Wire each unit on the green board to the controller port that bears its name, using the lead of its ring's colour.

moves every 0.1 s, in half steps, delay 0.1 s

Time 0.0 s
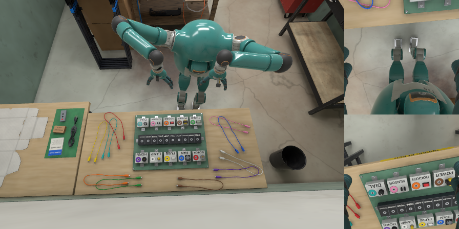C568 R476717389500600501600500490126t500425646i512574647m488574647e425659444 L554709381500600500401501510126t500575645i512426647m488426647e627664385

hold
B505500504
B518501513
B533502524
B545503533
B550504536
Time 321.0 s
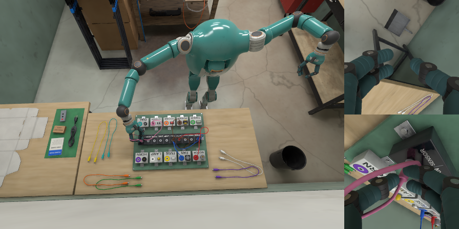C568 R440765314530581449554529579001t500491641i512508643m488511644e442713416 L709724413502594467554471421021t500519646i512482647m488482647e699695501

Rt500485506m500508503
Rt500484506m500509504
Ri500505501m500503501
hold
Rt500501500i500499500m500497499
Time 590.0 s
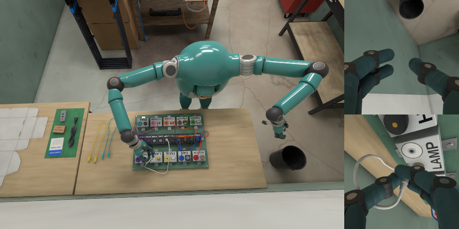C568 R460761284541583463533524591000t500492644i512500644m488514648e415699376 L658736318562577483543485589019t500518645i512483646m488482647e673670378

hold
hold
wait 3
R500498500
Re501494497
hold
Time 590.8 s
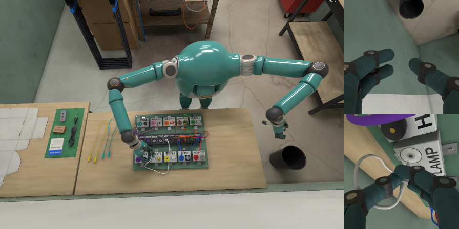C568 R460762284541583463534524591000t500492644i512500644m488514648e415700375 L658736318562577483543485589019t500518645i512483646m488482647e673670378

R500500500
hold
R498504501498500501500
R496510506497500503500
R496514508
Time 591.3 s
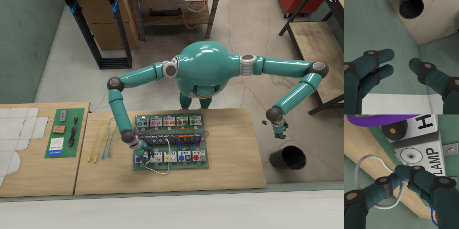C568 R460763284541583462533525591000t500492644i512500644m488514648e415699376 L658736318562577483543485589019t500518645i512483646m488482647e673670378

R497514505
R498514501
R500512500
R500508500
hold
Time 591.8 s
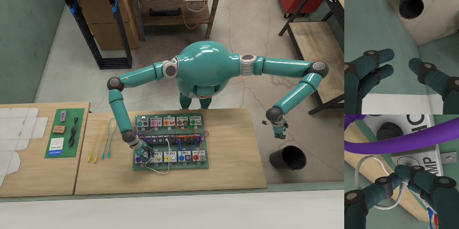C568 R459766285540583462533526591000t500492644i512500644m488514648e414700376 L658736318562577483543485589019t500518645i512483646m488482647e673670378

R500504500t500509496i500496498m500485494
Rt500512495i500494497m500484493
Rt500514493i500493496m500482492
R500506500503500501500t500521488i500487493m500475488
R499510498505500503500t500526483i500483489m500471484
R499514498m500470484
